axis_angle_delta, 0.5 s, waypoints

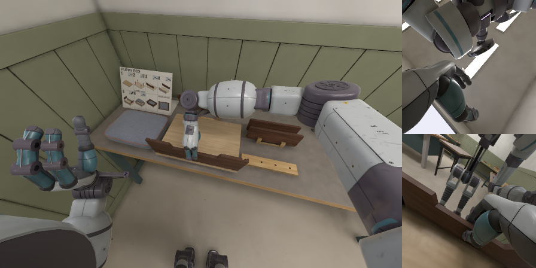R 468 71 966, -9 -3 -100, -99 11 9, 9, tips 23 41 153, 34 72 155, 10 71 154. L 279 284 1331, 54 -10 84, 82 29 -50, 69, tips 21 -13 153, 34 -103 154, 9 -103 154. Base. Head 5 50. Camera 129 6 1526, 64 6 -77, 9 -100 0

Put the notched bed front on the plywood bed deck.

right position: -0.1 0.0 -0.5; rotation: -0.32 0.83 0.46 0.2; gripper: 1.3; thumb: 0.0 -0.2 0.0; index: 0.0 0.1 0.0; middle: 0.0 0.1 0.0
left position: 0.0 0.0 0.1; rotation: -0.23 0.39 -0.89 0.1; gripper: 6.9; thumb: 0.0 -0.1 0.0; index: 0.0 0.0 0.0; middle: 0.0 0.0 0.0
base: 0.0 0.0 0.0
head: 0.1 0.0
